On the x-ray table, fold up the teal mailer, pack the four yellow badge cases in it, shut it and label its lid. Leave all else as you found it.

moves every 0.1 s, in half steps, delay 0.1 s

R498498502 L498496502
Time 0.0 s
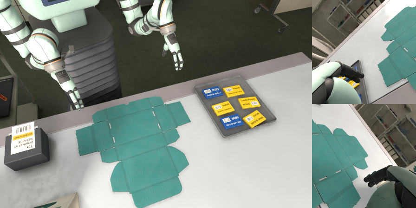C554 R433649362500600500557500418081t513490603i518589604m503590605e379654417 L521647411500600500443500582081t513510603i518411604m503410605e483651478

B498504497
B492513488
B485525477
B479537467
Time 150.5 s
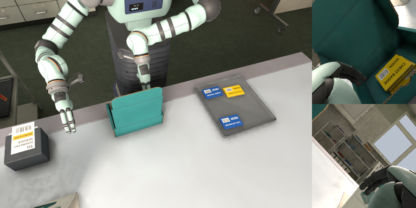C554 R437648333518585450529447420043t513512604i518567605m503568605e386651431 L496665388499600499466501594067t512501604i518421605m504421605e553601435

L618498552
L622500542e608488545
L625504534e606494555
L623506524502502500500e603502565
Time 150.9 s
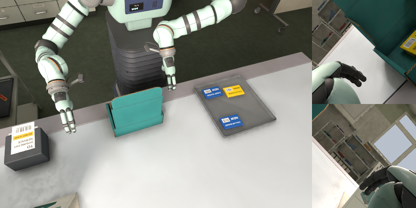C554 R437648333518585450529447420043t513512604i518567605m503568605e386651431 L522665399500600499466501594067t512501604i518421605m504421605e578596443

L623508518502504500500
L623508514500504498500
L622508512
L622508512500502500500
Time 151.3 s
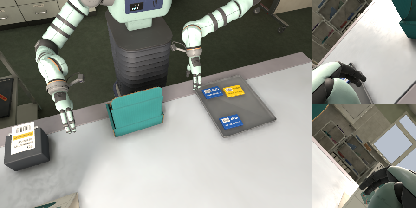C554 R437648333518585450529447420043t513512604i518567605m503568605e386651431 L549667402500600499469501595067t512501604i518421605m504421605e600597459

L621506514500504500500
L621506514500504498500e544492580
L622506512500504498500e533490572
L620506512e527494567
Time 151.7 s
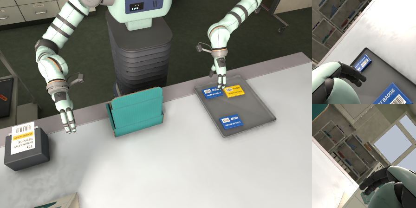C554 R438648333518585450529447420043t513512604i518567605m503568605e386651431 L576669404500600500471500596067t512501604i518421605m504421605e613597478

L616506511500502500500e519494557
L594506510500504500500
L566502507
L534498506
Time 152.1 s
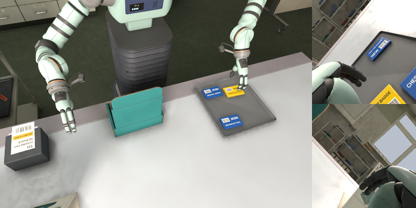C554 R438648333518585450529447420043t513512604i518567605m503568605e386651431 L599671406500600500474500596067t512501604i518421605m504421605e617595491

hold
hold
hold
hold
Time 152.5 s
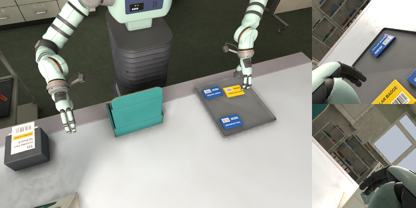C554 R438648333518585450529447420043t513512604i518567605m503568605e386651431 L601671406500600500474500596067t512501604i518421605m504421605e618595493

hold
L498498500
L496498500
hold
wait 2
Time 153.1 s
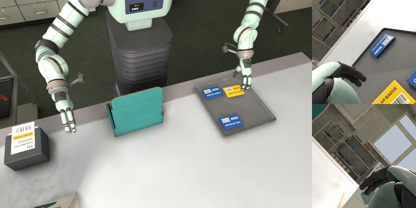C554 R438648333518585450529447420043t513512604i518567605m503568605e386651431 L601671406500600500474500596067t512501604i518421605m504421605e618595492

L498518502
L496538502
L494552502500498500500
L494558502
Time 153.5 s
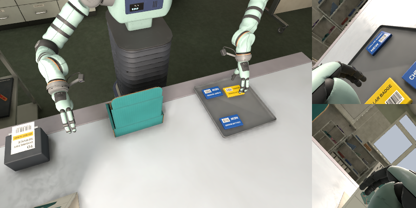C554 R438648333518585450529447420043t513512604i518567605m503568605e386651431 L600679406500600500473500596067t512501604i518421605m504421605e618600490

L496546502
L498528504
L500510504
hold
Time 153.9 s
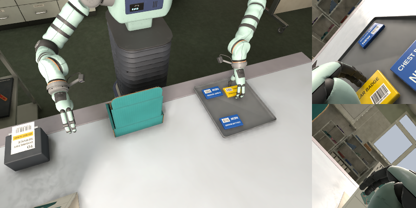C554 R438648333518585450529447420043t513512604i518567605m503568605e386651431 L600686406500600500473500596067t512501604i518421605m504421605e617604489

L500502502
Lt500497500i500503500m500503501
Lt500495500i500505500m500506501
hold
Lt500495500i500505500
Lt500494500i500505500m500505500
